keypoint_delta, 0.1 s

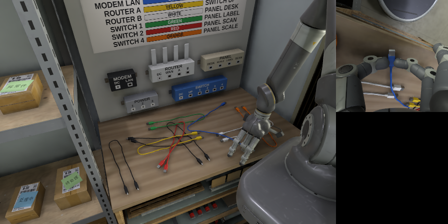R 334 698 654, -14 99 -9, -75 -16 -64, 7, tips 0 -17 157, 30 96 176, 0 13 159, -30 95 176. Base. Camera 711, -2 59 81, 100 4 0

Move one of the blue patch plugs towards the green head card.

R500504500495499496506501505t500519488i500500500m500470478r500500500 B500500500
